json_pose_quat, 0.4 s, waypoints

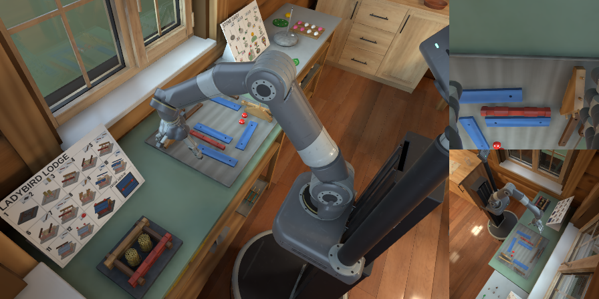R 636 9 134, 3 -22 -98, 100 -1 3, 152, tips 0 -92 176, 30 91 178, 0 91 178, -30 90 178. Base. Camera 104 614 1025, 31 -58 -75, -85 -52 4
{"arm": {"position": [0.636, 0.009, 0.134], "rotation": [0.087, 0.709, 0.696, -0.068], "gripper": 0.152, "thumb": [0.000, -0.092, 0.176], "index": [0.030, 0.091, 0.178], "middle": [0.000, 0.091, 0.178], "ring": [-0.030, 0.090, 0.178]}, "base": [0.000, 0.000, 0.000]}

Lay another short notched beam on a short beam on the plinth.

{"arm": {"position": [0.663, -0.151, 0.128], "rotation": [0.125, 0.704, 0.689, -0.115], "middle": [0.000, 0.090, 0.178]}}
